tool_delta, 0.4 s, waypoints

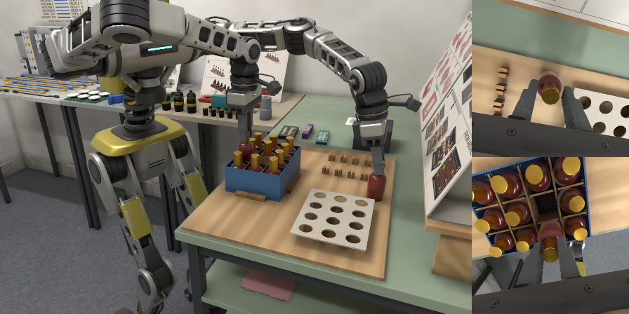R 16 335 863, 0 100 0, -40 0 -91, 21. L 326 381 758, 22 97 -9, -40 0 -92, 35. Base. Camera 478, -1 42 91, 100 3 0

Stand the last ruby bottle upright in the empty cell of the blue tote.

R500500539500500500479 L499500501500500500465 B500500500
